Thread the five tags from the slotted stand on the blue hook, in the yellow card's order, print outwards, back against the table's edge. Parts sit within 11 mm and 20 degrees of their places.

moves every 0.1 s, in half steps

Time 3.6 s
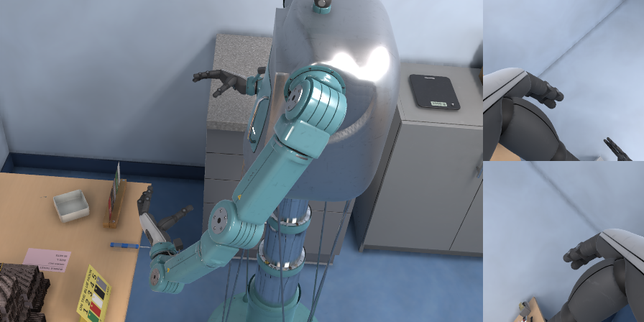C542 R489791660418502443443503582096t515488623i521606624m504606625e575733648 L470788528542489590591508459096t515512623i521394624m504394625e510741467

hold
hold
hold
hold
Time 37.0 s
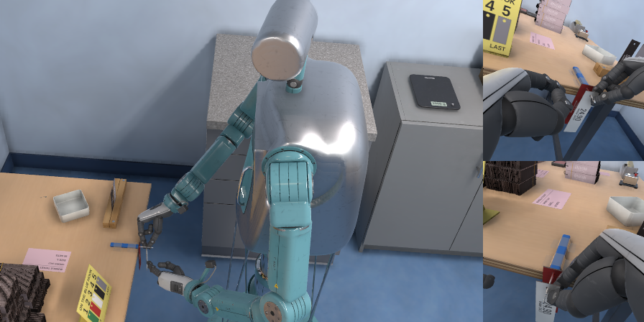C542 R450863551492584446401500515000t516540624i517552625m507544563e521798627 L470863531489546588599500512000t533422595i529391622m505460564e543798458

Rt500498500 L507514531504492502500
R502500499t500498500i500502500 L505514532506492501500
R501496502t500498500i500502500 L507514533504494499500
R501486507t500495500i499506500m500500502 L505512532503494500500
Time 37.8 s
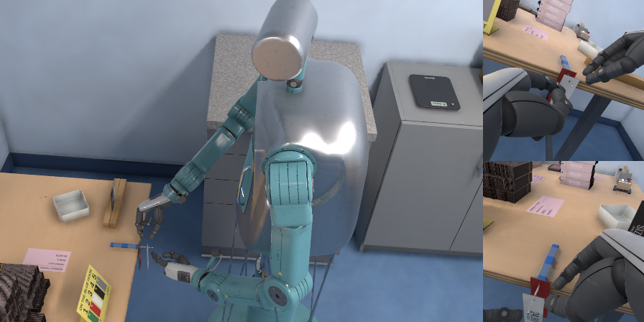C542 R449855556491584446401500515003t515533624i516560625m507543569e520795634 L471868546481541589598500521000t533422595i529391622m505460564e546803475

R473432556m500500502e477460563 L477498519
R470428558e477456563 L472498507
R469426559m500500502e477452560 L471498503
R464430560m499500502e479448556 L472498500
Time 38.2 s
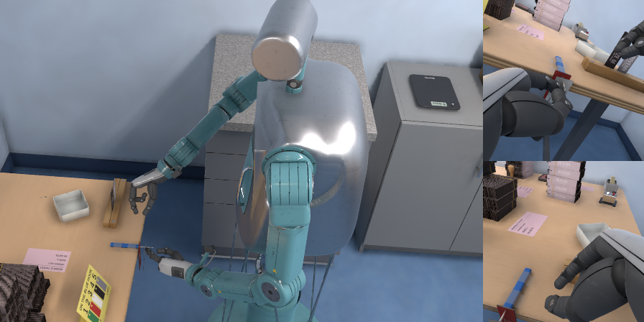C542 R444840568491584446401500515003t515533624i516561625m507543571e516786647 L466868549481541589598500521000t533422595i529391622m505460564e542804478

R458434563m499500502e477446550 L474498500
R447448564m500500502e475448542 L484500500
R438462564e471452531
R433480557e470460517
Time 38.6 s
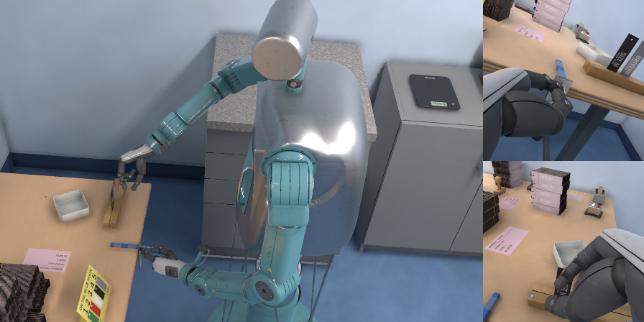C542 R435830579492584446401500515003t515533624i516561625m506543573e511775656 L463868549481541589598500521000t533422595i529391622m505460564e539804478

R439492548m500501501 Li500499499
R451500535
R467502522 Li500499500
R483502511
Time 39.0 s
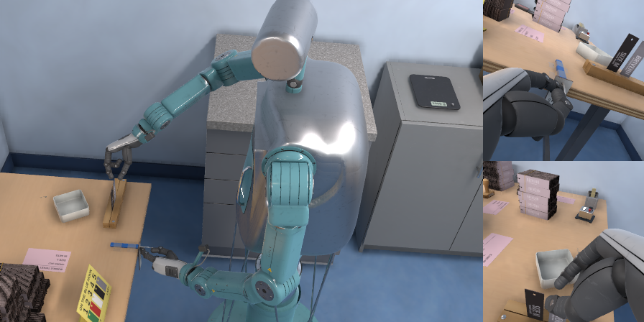C542 R423828589492584446401500515004t515533624i516561625m506544574e506770656 L463868549481541589598500521000t533422595i529391621m505460564e539804478

hold
hold
R500500500
Li500499499
R499506496 L507500496
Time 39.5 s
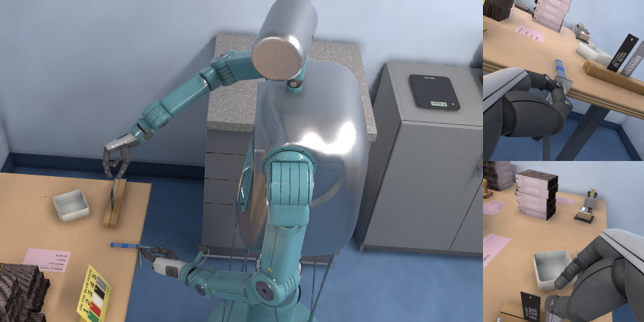C542 R422828589491584446401500515004t515533624i516561625m506544574e505770656 L463867549481541589598500521000t533422595i529391622m505460564e539804478

R497520487 L522500492
R498530481 L528498477497504500500
R498534478502500499500 L521490457496506501500
R496532480t500503500i501496500 L514482439494510499500
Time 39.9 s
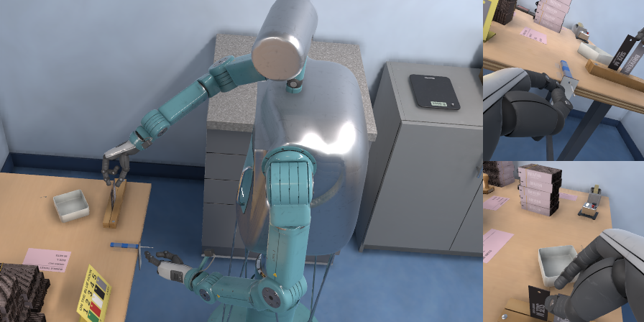C542 R422834586492584446401500515004t515533624i516560625m506544574e505774653 L467866542483543589598501518000t533422595i529390621m505460564e543803472

R496528480 L514480429493512498500
R499520486i500495500 L511480434493512498500
Rt500503500i500495500 L508486450494508499500
L504490471497504500500
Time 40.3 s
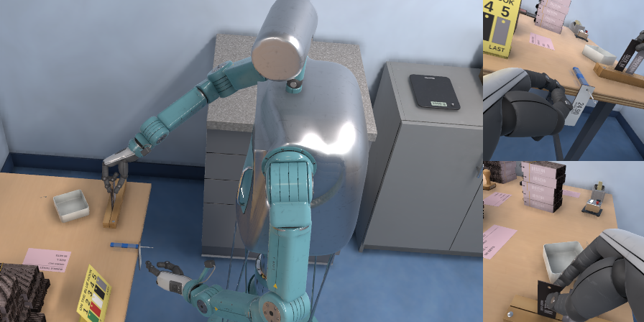C542 R421838583492584446401500515000t515537624i516555626m506544574e504776649 L469863530490547588599500511000t533422595i529390621m505460564e542798457

Rt500503501i501495500 L503496487
Rt500503501
Rt500504500
Rt500501499i500497499
Rt500505498i501493498m500500499
Rt501509497i502490497m500500497
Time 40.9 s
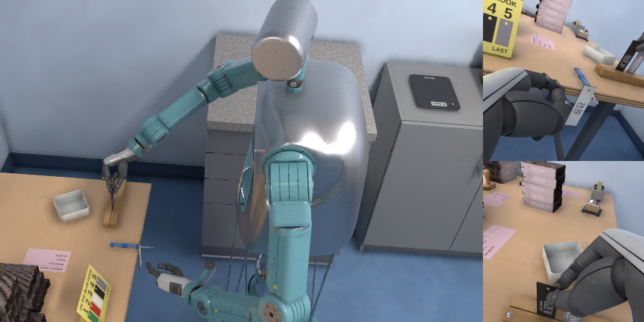C542 R421838583492584446401500515000t515539624i517552626m506544574e504776649 L470863529490547588599500511000t533422595i529390621m505460564e542797455

R500498500t501511497i502488496
R500482500m500500497
R500462500t501510496m500500497
R502446499m500500497
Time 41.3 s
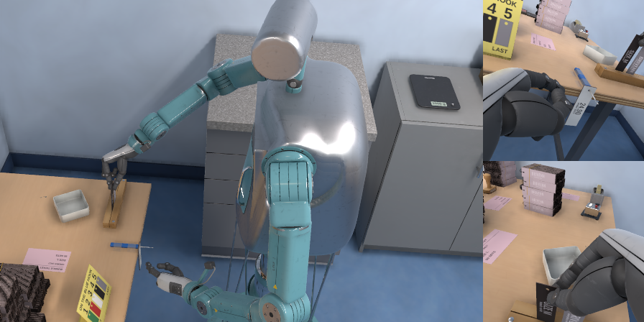C542 R421833583492584446401500515000t515540624i517550625m507544570e504775650 L470862529490547588599500511000t533422595i529390621m505460564e542797455

R506448498m500500497e498478520
R521460485e506488516
R541480474m500500497e516504510
R565500459e530524501
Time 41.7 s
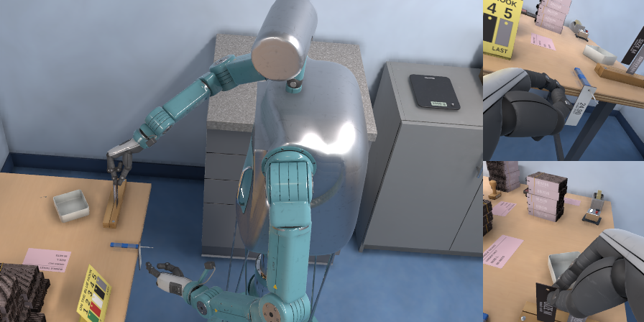C542 R426826580492584446401500515000t515539624i517550625m507544567e505773653 L470863529490547588599500511000t533422595i529390621m505460564e542797455

R577510449m500500497e535534495
R585514443e538538489
R587516442498500501500e539540484
R584526441m500501498e539542475
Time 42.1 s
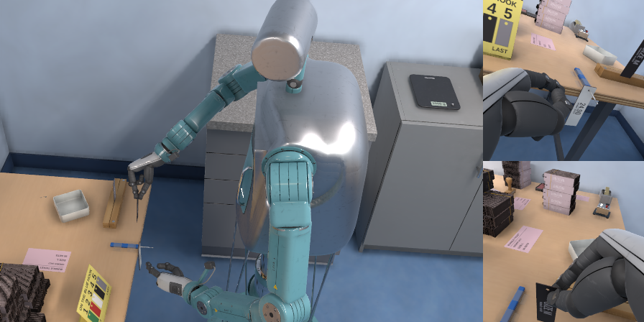C542 R445829568491584446401500516000t515539624i517550625m507544564e513781651 L470862529490547588599500511000t533422595i529390621m505460564e542797455

R578538444
R564556445
R549574449
R531588456
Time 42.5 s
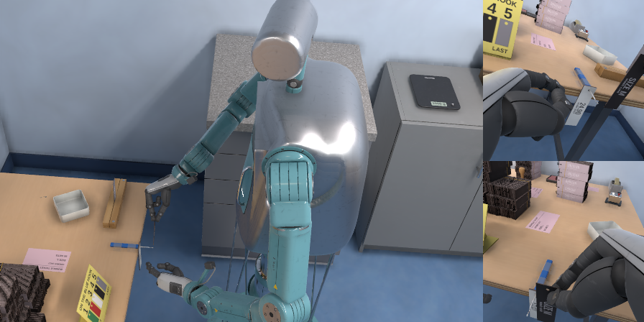C542 R457842557491584446401500515000t515539624i517550625m507545563e521790643 L470863529490547588599500511000t533422595i529390621m505460564e542797455

R518594465e519534451
R507586474e509526454
R501572479e507520458
R497554484
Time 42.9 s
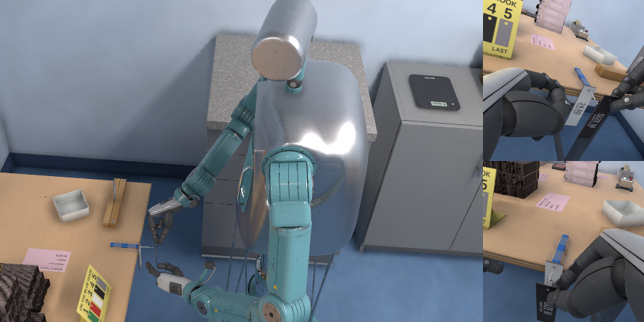C542 R458859551492584446401500515000t515539624i517550625m507545563e524796633 L470862529490547588599500511000t533422595i529390621m505460564e542797455

R494538489
R495520497
hold
hold
R500500500
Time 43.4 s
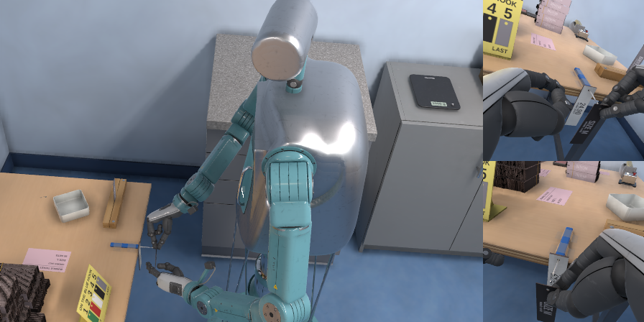C542 R457862550491584446401500515000t515539624i517550625m507545563e524798630 L470862529490547588599500511000t533422595i529390621m505460564e542797455

hold
R497500500
R493498501t503511497i502491497
R488498502
R487498500
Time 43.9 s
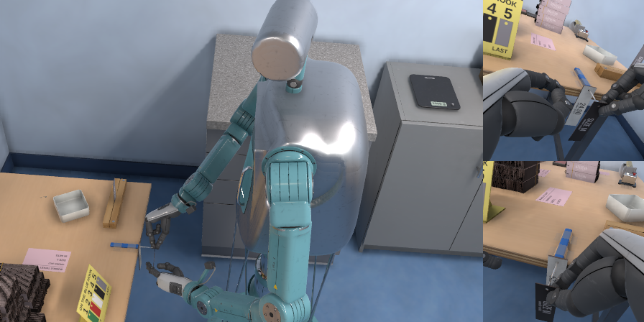C542 R456862551491584446401500515000t516539624i518550625m507545563e523798629 L470862529490547588599500511000t533422595i529390621m505460564e542797455

R486500499
R486500499
R484500500
R484498500
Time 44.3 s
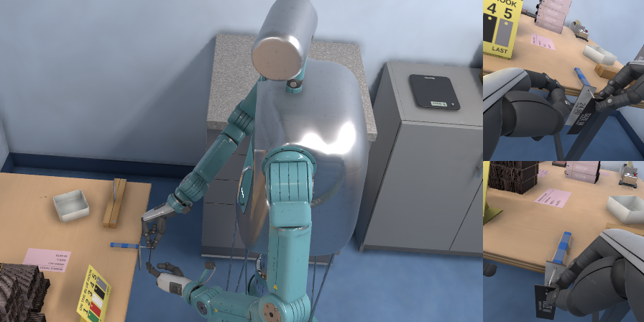C542 R453862550491584446401500515000t516540624i518550625m507545563e521797629 L470862529490547588599500511000t533422595i529390621m505460564e542797455

R484498500
R487500500
R492500499
hold
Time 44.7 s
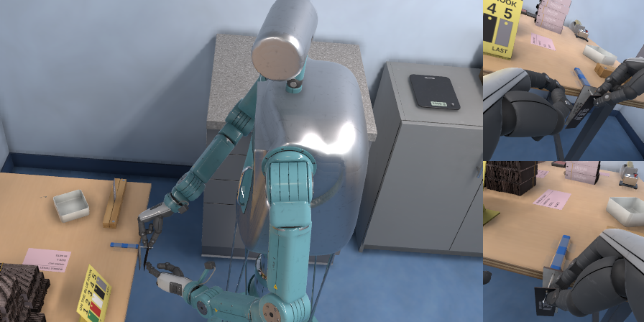C542 R451862550491584446401500515000t515539625i518550625m507545563e519797628 L470863529490547588599500511000t533422595i529390621m505460564e542797455

hold
R500500500
hold
Rt503509497i500493497 L501502502
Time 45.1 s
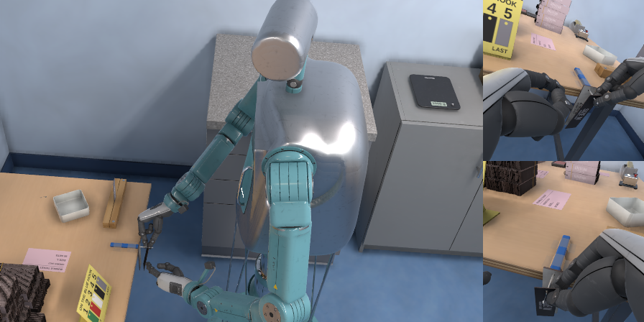C542 R451862550491584446401500515000t515539624i518550625m507545563e519797628 L470863529490547588599500511000t533422595i529390621m505460564e542797455

Rt501503499i500498499 L503506510503498500500
Rt500499500i500501500 L505510522503496500500
R502500499t500499500i500502501 L507512531504494502500
R503500500t500499500i500503501 L508512532504494502500
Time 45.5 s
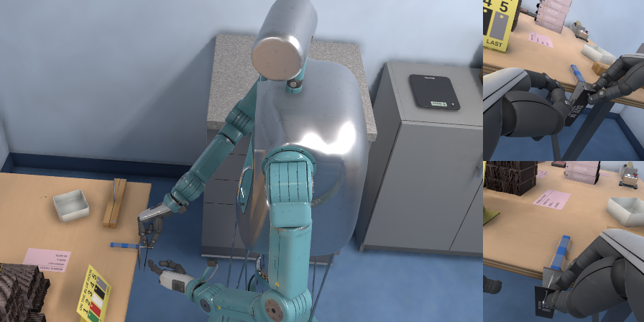C542 R451862550491584446401500515000t515537625i518550625m507545563e519797628 L471864534487545589599501514000t533422595i529390621m505460564e544799460

Rt500499500i500504501 L507514531506494501500
R501498502t501495499i500508500m500499502 L507514531504494499500
R499486508t500493499i498514499m500499506 L505514532503494500500
R497472521t500495500i497511499m500498507 L507512533503494500500
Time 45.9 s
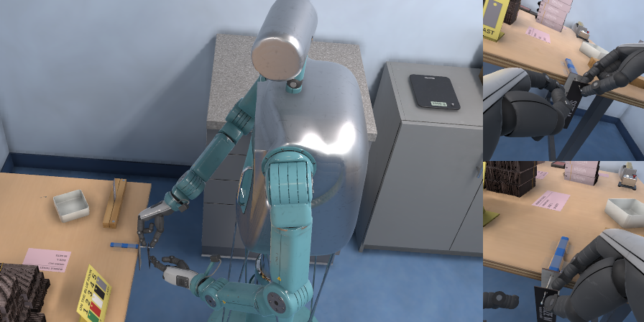C542 R451860552491584446401500515005t515532624i517559625m507544566e520797629 L472867541483542589598500518000t533422595i529390621m505460564e546802468

R491456533t500499500i498505500m500499507e487478547 L502510537503494500500
R486446545t500502500m500500502e483468558 L496508542503496500500
R479440559i500498500m500500502 L484502534
R475434570t500501500m500500502 L477498522
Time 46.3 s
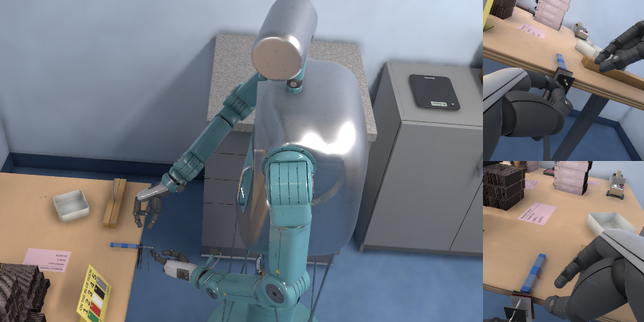C542 R448850560491584446401500515005t515532624i516562626m507543570e517791640 L471868547481540589598500521000t533422595i529390621m505460564e545803476

R471430575 L474498509
R470430577m500500502 L471498503
R467434576m500501502 L472498500
R461438576e483434558 L476498499
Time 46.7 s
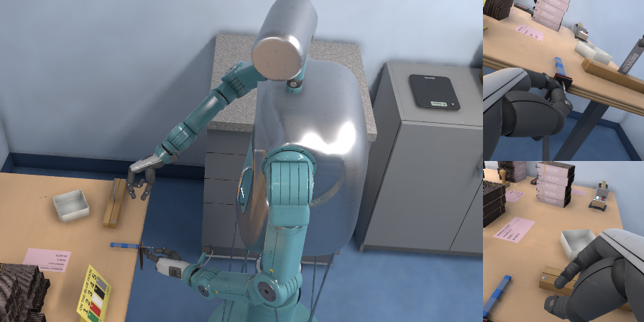C542 R441835578491584446401500515004t515533624i516561625m507543574e515779654 L464868549481541589598500520000t533422595i529390621m505460564e540804478

R450450578 L484500500
R440464578
R435480572 L500500500
R437492562
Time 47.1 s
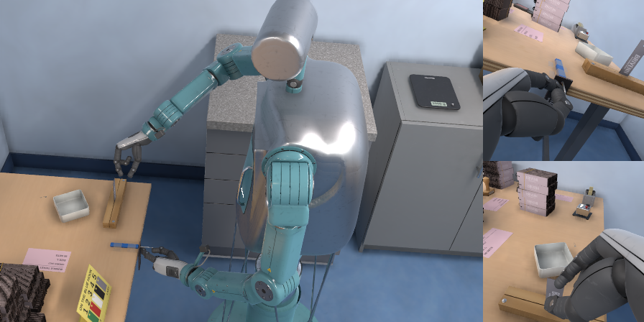C542 R429828593491584446401500515005t515533624i516561625m507544574e510768662 L463868549481541589598500520000t533422595i529390621m505460564e538804478

R449500545
R464502529
R483502514
hold
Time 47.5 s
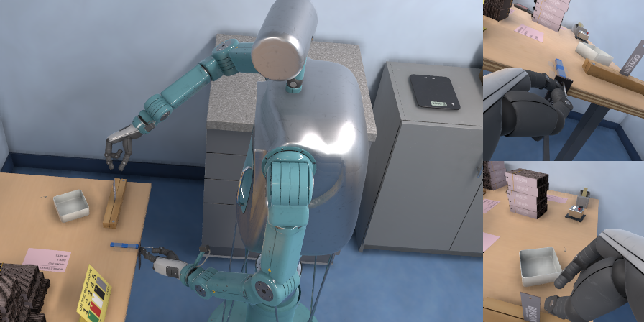C542 R423828599491584446401500515005t515533624i516561625m507544574e506764662 L463868549481541589598500521000t533422595i529390621m505460564e539804478

hold
hold
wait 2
R500500497
hold
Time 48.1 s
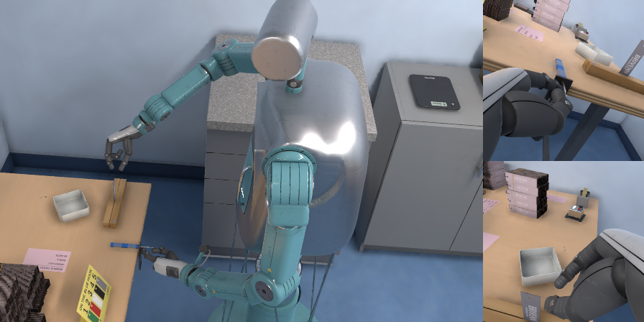C542 R423828599491584446401500515005t515533624i516561625m507544574e506764662 L463868549481541589598500520000t533422595i529390621m505460564e539804478

hold
hold
R499514493 L515500496
R499528486 L528498487
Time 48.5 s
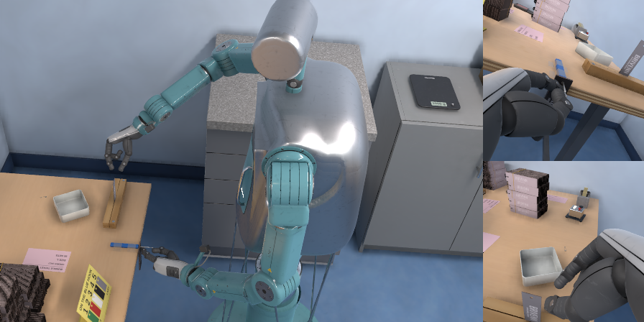C542 R423829598491584446401500515005t515533624i516561625m507544574e506765661 L464868548481541589598500520000t533422595i529390621m505460564e539804477

R496534480 L527494467497504500500
R496534480t500502500i500498500 L516486448494508499500
R498532481t500505500i500496500 L512480433493510498500
R497526484i500496500 L511478429493510498500
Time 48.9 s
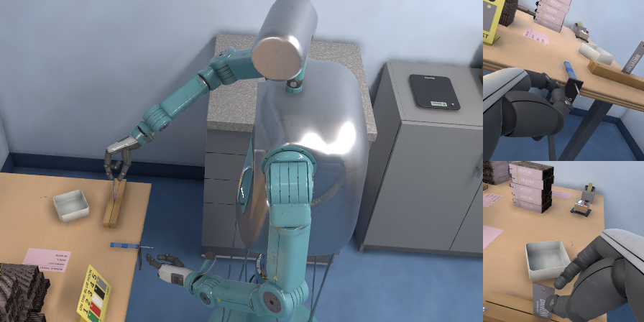C542 R422836594492584446401500515002t515534624i516559625m507544574e505770656 L469865539485544589599500516000t533422595i529390621m505460564e543801466

R500514490t500504500i500496500 L509482441494510499500
Rt500504500i501495500 L505488459496508501500
Rt500504500 L502494480
Rt500504500i501495500
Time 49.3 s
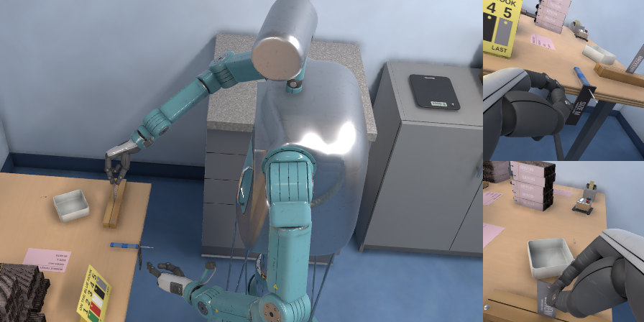C542 R422838593491584446401500515000t515539624i516554626m507544574e505771655 L470863529490547588599501511000t533422595i529390621m505460564e542797455

Rt500501500i500498500
Rt500504498i500495498m500500499
Rt501508497i502491496m500500497
Rt501510496i502491496
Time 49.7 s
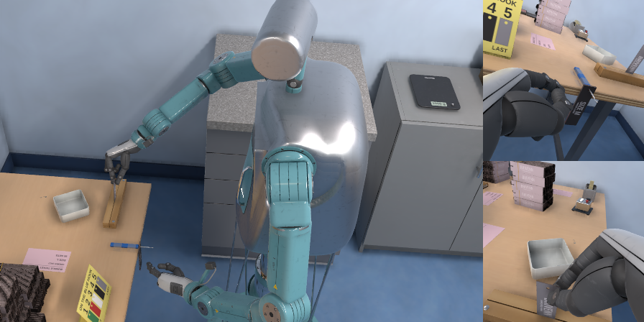C542 R422838593491584446401500515000t515540624i517551625m507544573e505771655 L470863529490547588599501511000t533422595i529390621m505460564e542797455

Ri501493496m500500497
R502490499m500500497
R500470500m500500497e495480512
R500450500i502491496m500500497
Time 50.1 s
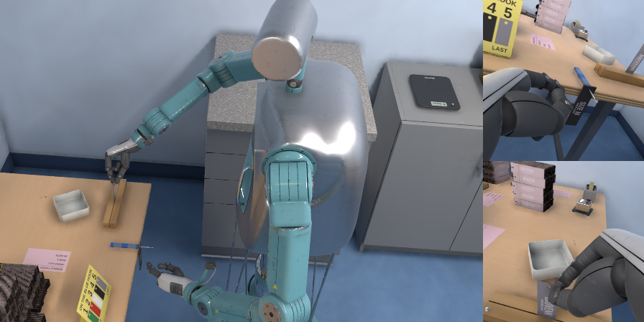C542 R422835593491584446401500515000t515542623i517553625m507544569e505770656 L470863529490547588599501511000t533422595i529390621m505460564e542797455

R504444499
R515454487m500500497
R533472470
R554494453t501507498m500500497
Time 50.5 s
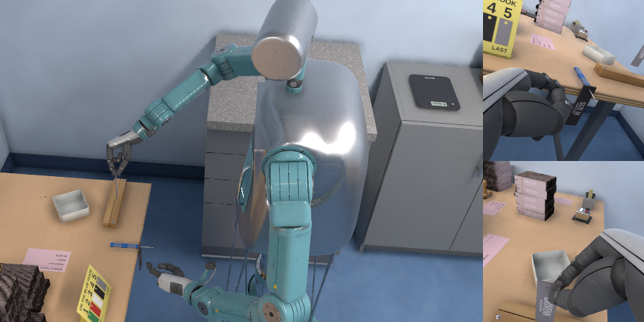C542 R425826590491584446401500515000t515542623i517553625m507544566e506767659 L470863529490547588599501511000t533422595i529390621m505460564e542797455

R570506440
R581512431e527538488
R584514429m500501498
R582520430502498499500
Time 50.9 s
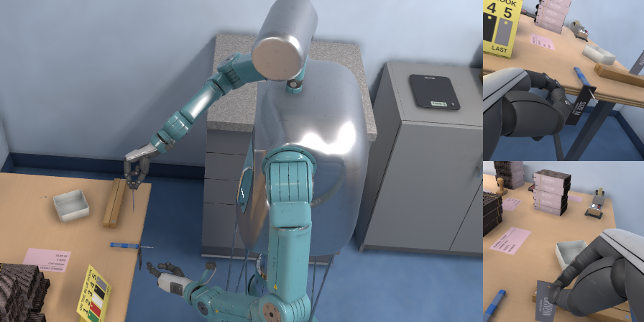C542 R441828576491584446401500515000t515542624i517553625m507544564e512775657 L470863529490547588599501511000t533422595i529390621m505460564e542797455

R579528430
R569542430
R556560433
R540578441e522550445
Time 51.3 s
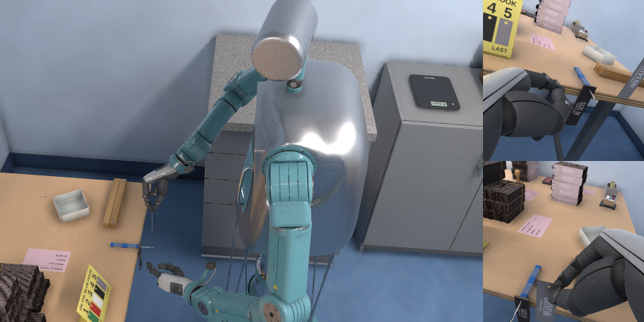C542 R454835564492584447401500515000t515542624i517553625m507545562e518786648 L470863529490547588599501511000t533422595i529390621m505460564e542797455

R525592448e519544441
R513592459e514538442
R506582466e512530446
R501566476t502507497e507524455
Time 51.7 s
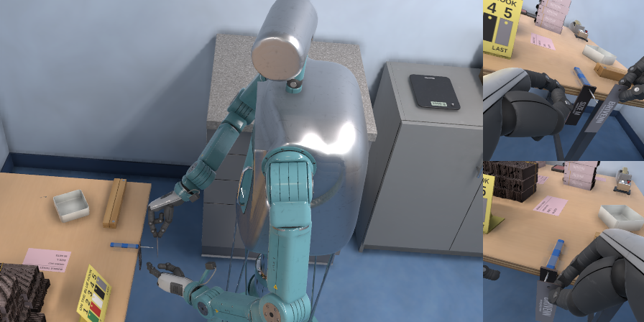C542 R459853554492584447401500515000t515542624i517553625m507545562e521794636 L470863529490547588599501511000t533422595i529390621m505460564e542797455

R496550483e504516463
R495532491e501510476
R496514495e500504490
Re499500498
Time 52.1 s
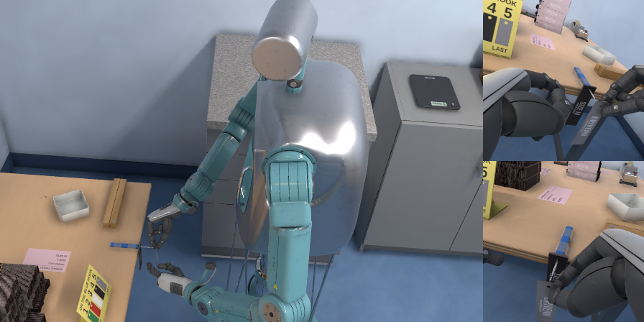C542 R458862551492584447401500515000t515542623i517553625m507545562e521796631 L470863529490547588599501511000t533422595i529390621m505460564e542797455

hold
hold
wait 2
R498498501
hold
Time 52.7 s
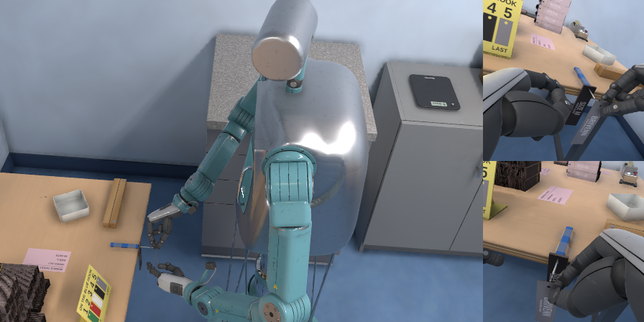C542 R458862550492584447401500515000t515542623i517553625m507545562e521796631 L470863529490547588599501511000t533422595i529390621m505460564e542797455

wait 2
R497502500
R493504498
R490502498
R489500499
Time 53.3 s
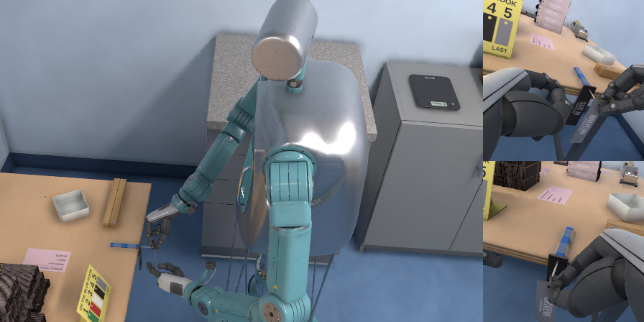C542 R457863550492584447401500515000t515542623i517553625m507545562e520796630 L470863529490547588599501511000t533422595i529390621m505460564e542797455

R487500500
R486500501
R484500503
R484500500
